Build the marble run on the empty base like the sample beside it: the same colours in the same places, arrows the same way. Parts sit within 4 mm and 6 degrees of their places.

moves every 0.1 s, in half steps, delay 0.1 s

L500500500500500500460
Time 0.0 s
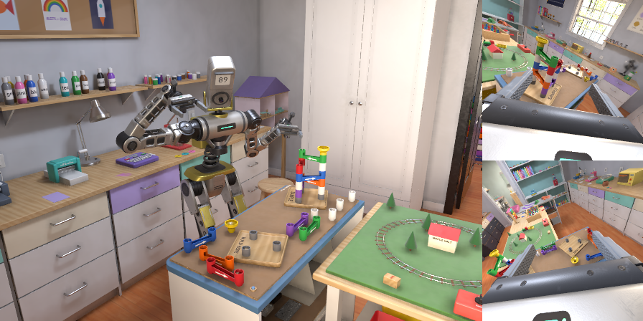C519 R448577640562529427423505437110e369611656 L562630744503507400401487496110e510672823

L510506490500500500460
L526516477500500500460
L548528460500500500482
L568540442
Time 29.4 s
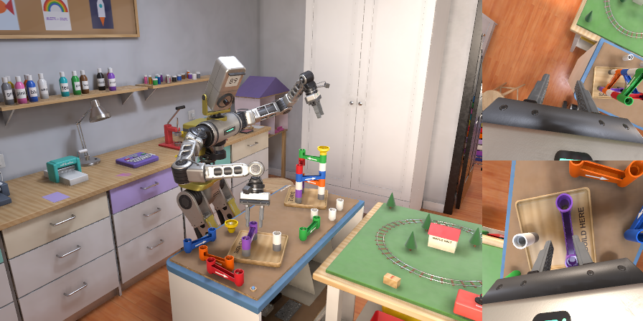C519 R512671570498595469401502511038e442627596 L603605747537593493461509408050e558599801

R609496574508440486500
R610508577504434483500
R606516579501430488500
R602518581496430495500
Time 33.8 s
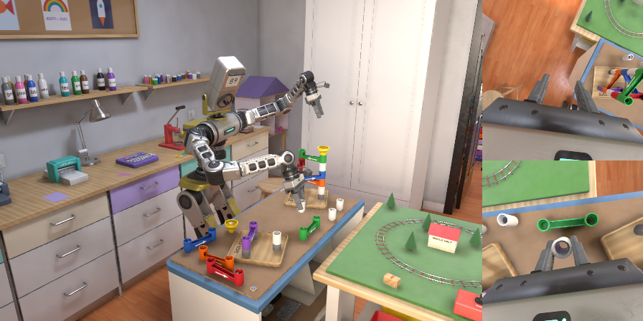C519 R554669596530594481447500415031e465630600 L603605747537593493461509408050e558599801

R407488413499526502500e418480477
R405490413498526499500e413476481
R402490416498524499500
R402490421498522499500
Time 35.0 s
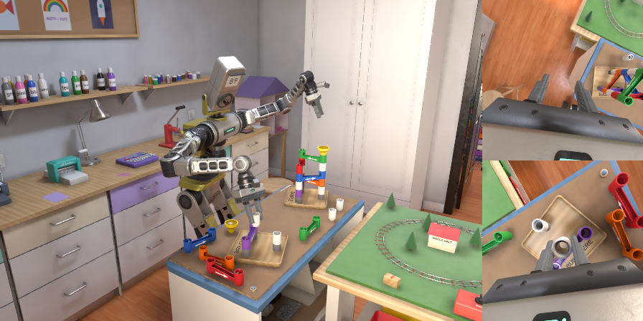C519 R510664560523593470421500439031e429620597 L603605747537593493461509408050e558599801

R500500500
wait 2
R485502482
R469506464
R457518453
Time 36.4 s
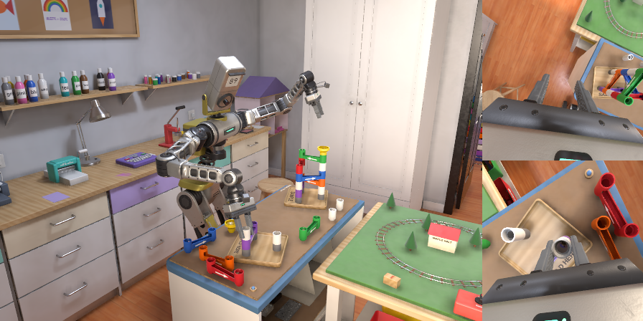C519 R501673549523593470421500439031e424620598 L603605747537593493461509408050e558599801

hold
R500502500500500500519
hold
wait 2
R500498500
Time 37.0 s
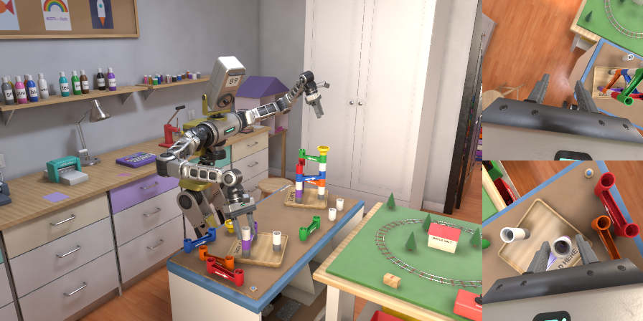C519 R501673549523593470421500439050e424620598 L603605747537593493461509408050e558599801

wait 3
R500480500
R498458499
R488444496500498500500
R474444492500496500480
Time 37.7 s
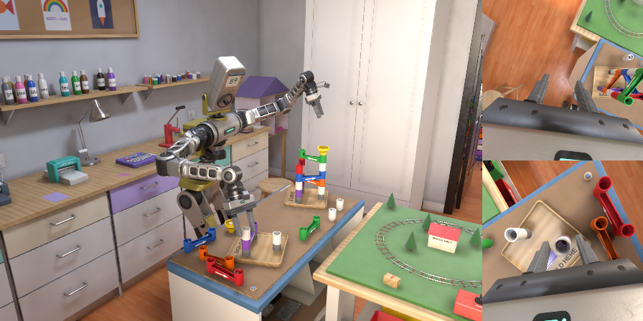C519 R501669549523593470421500439050e424619598 L603605747537593493461509408050e558599801

R445462481499490504500
R418488471500484510500
R401516467500478510500
R401538470500474507500
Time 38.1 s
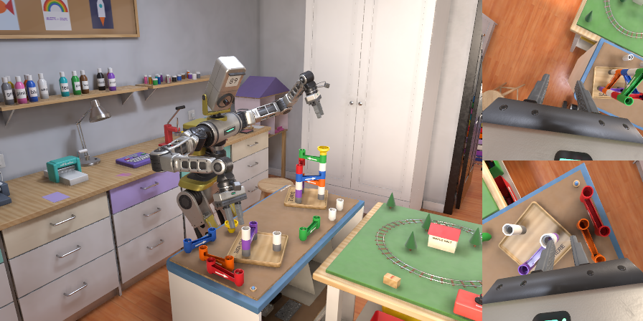C519 R487661545521594472427497432030e414613601 L603605747537593493461509408050e558599801

R420560478503474500500
R448572488506478495500
R473564493506484495500
R490546498502490497500
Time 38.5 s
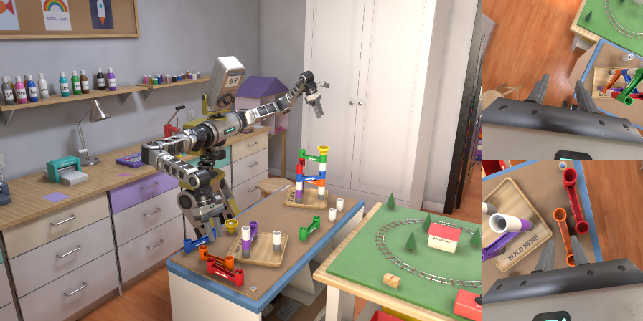C519 R473674541526594479439499420030e409610603 L603605747537593493461509408050e558599801

R499526502
R502512501
hold
hold
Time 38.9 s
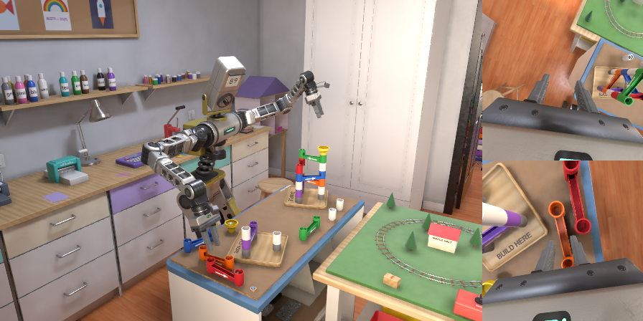C519 R472679541528594480442500419030e409610603 L603605747537593493461509408050e558599801

hold
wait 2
R505524496
R511546491
R510560492
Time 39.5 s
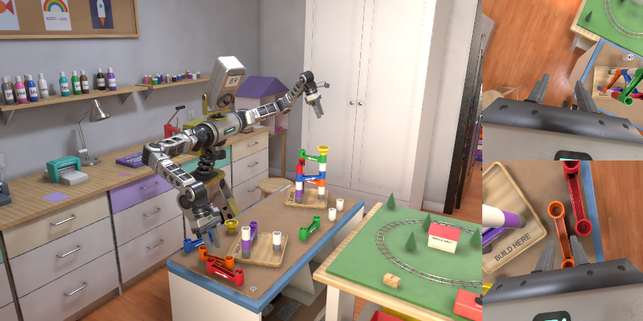C519 R473684540528594480442500419030e411612602 L603605747537593493461509408050e558599801

R504554498
R500536500500500500500
R500518500
hold
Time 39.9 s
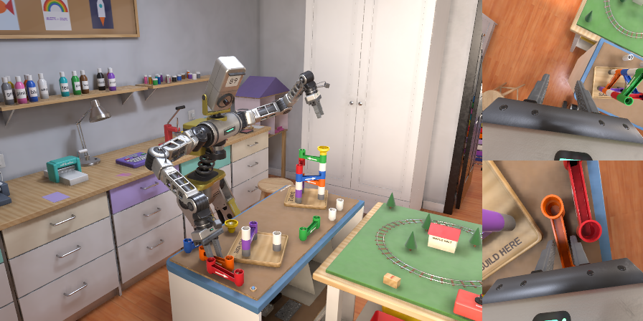C519 R474692539528594480442500419030e414615601 L603605747537593493461509408050e558599801

R500500500
R500498500500500500482
hold
R500500500
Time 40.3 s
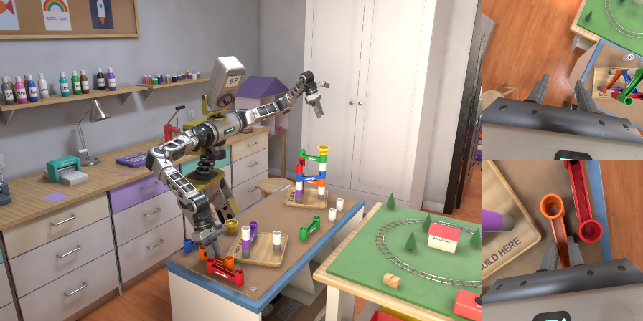C519 R474692539528594480442500419020e414615601 L603605747537593493461509408050e558599801

hold
hold
R500500500500500500490
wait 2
R500474500
R502446501
R506410502497504505500
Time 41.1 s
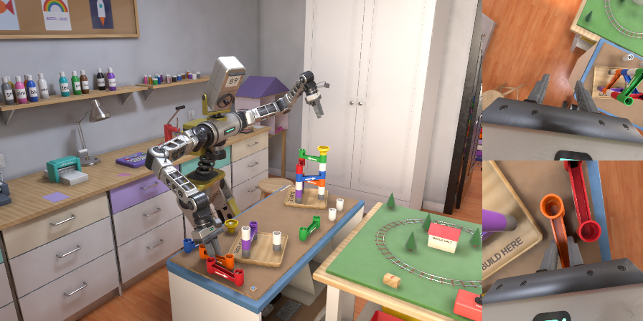C519 R474688539528594480442500419019e413615601 L603605747537593493461509408050e558599801

R514390508496508509500
R537384517491512513500
R561396528491512513500
R591428545498512503500
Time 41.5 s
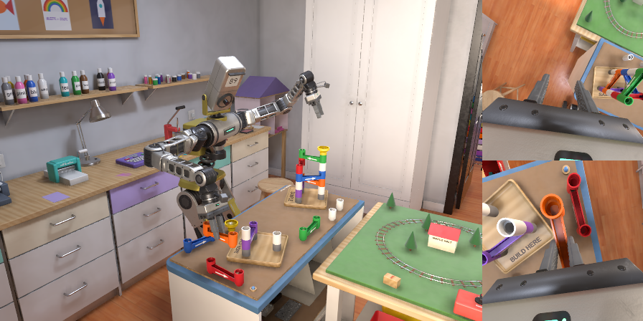C519 R479666542520594474437492423019e412612602 L603605747537593493461509408050e558599801

R612462557504510491500e557526479
R615494562506506487500e557522482
R604514561508506489500
R572528544
